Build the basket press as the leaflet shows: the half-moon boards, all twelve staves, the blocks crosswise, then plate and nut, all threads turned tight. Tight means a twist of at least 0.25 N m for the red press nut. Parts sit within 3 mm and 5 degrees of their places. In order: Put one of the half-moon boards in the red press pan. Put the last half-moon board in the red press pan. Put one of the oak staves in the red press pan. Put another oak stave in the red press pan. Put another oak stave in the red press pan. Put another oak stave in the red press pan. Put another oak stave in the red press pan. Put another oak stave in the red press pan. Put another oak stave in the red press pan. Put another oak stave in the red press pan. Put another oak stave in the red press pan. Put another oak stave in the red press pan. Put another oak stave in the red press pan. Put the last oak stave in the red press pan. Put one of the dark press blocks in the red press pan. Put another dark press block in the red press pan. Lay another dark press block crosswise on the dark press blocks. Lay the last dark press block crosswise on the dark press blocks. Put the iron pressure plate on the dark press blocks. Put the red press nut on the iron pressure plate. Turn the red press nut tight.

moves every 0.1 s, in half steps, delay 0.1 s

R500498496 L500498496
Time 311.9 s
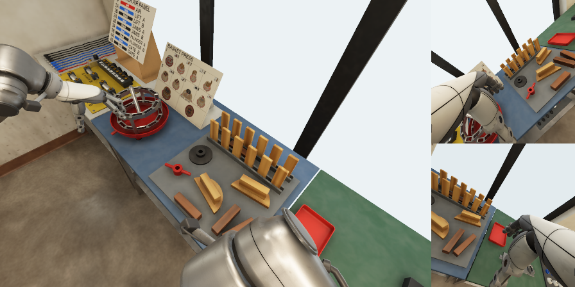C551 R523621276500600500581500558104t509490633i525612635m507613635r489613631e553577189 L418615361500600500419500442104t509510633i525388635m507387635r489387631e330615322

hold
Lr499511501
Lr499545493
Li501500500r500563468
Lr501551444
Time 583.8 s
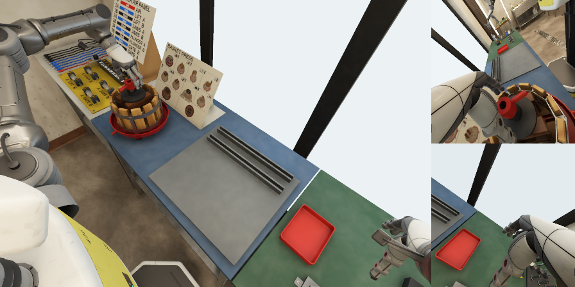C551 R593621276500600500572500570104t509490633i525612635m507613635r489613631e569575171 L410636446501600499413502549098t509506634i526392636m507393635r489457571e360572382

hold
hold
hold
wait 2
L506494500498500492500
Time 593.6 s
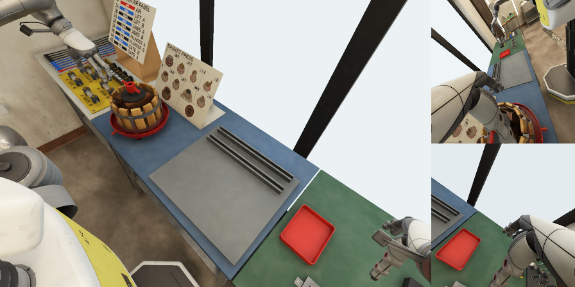C551 R593621276500600500572500570104t509490633i525612635m507613635r489613631e569575171 L390612420500600501407500538104t509511633i526388635m507387635r489457571e332566355

hold
hold
hold
L498498496
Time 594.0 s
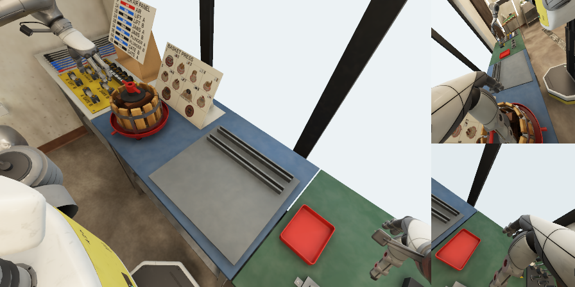C551 R593621276500600500572500570104t509490633i525612635m507613635r489613631e569575171 L390612420500600500407500538104t509511633i526388635m507387635r489457571e332566355

hold
hold
hold
hold
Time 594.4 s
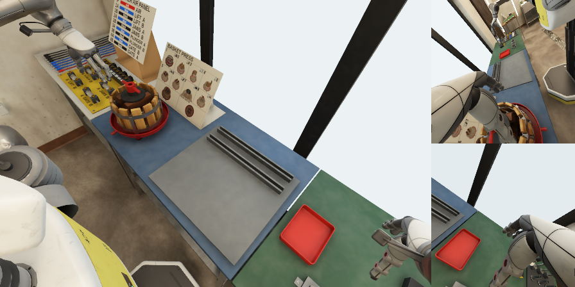C551 R593621276500600500572500570104t509490633i525612635m507613635r489613631e569575171 L390612420500600500407500538104t509511633i526388635m507387635r489457571e332566355

hold
hold
hold
hold
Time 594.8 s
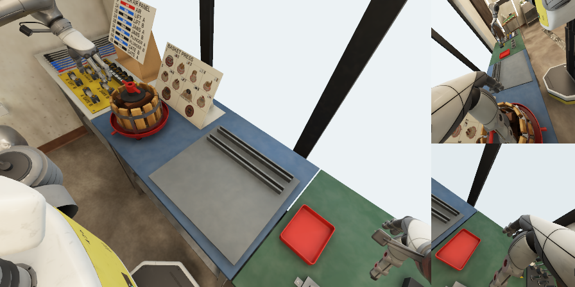C551 R593621276500600500572500570104t509490633i525612635m507613635r489613631e569575171 L390612420500600500407500538104t509511633i526388635m507387635r489457571e332566355

done
